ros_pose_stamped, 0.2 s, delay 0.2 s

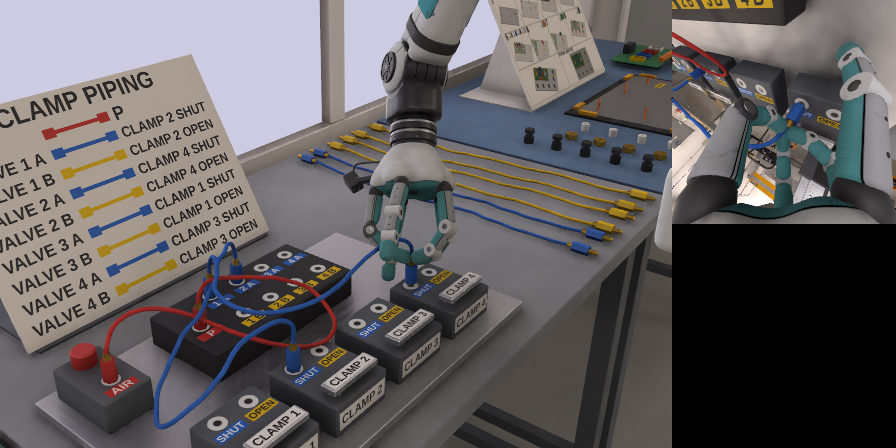R 456 150 89, -36 50 -79, -82 -58 1, 3, tips 0 -8 132, 89 -29 145, 4 10 132, -7 8 133, -90 -29 145. Base. Camera -2 843 558, 57 -69 -45, -77 -64 -1
pose: {position: {x: 0.4558, y: 0.1504, z: 0.0886}, orientation: {x: -0.839, y: 0.435, z: 0.290, w: 0.147}}
gripper: {position: 0.0029}
thumb: {thumb_x: 0.0000, thumb_y: -0.0076, thumb_z: 0.1322}
index: {index_x: 0.0888, index_y: -0.0288, index_z: 0.1454}
middle: {middle_x: 0.0044, middle_y: 0.0097, middle_z: 0.1324}
ring: {ring_x: -0.0065, ring_y: 0.0076, ring_z: 0.1326}
little: {little_x: -0.0898, little_y: -0.0295, little_z: 0.1452}
base: {forward: 0.0000, left: 0.0000, turn_left: 0.000}

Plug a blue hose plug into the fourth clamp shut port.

pose: {position: {x: 0.4562, y: 0.1501, z: 0.0764}, orientation: {x: -0.840, y: 0.436, z: 0.289, w: 0.147}}
gripper: {position: 0.0000}
thumb: {thumb_x: 0.0000, thumb_y: 0.0027, thumb_z: 0.1240}
index: {index_x: 0.0892, index_y: -0.0287, index_z: 0.1446}
middle: {middle_x: -0.0002, middle_y: 0.0001, middle_z: 0.1251}
ring: {ring_x: 0.0004, ring_y: -0.0003, ring_z: 0.1254}
little: {little_x: -0.0898, little_y: -0.0296, little_z: 0.1452}
